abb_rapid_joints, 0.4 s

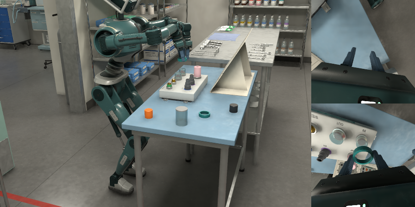R joints 100 7 -90 98 -92 84 -118, 411 78 170, 20 12 -97, -50 87 0, 57. L joints 90 77 -89 124 -89 91 -88, 361 318 115, 0 -1 -100, -71 71 -1, 43. Torso joints 381. Base. Camera 1049 -1914 728, -36 85 -38, 93 38 -3
T_ROB_R: MoveAbsJ [99.7,6.9,-89.7,98.2,-92.3,83.7,-118.0], vmax, fine, tool0;
T_ROB_R: g_MoveTo 56.7;
T_ROB_L: MoveAbsJ [90.3,76.6,-88.8,123.8,-88.9,90.8,-87.9], vmax, fine, tool0;
T_ROB_L: g_MoveTo 43.1;
Set_torso [380.7];
Set_base [0.0,0.0,0.0];

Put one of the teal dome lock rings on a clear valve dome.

T_ROB_R: MoveAbsJ [96.7,6.9,-92.6,99.0,-95.9,80.9,-116.9], vmax, fine, tool0;
T_ROB_R: g_MoveTo 51.9;
Set_base [-0.1,0.0,0.0];
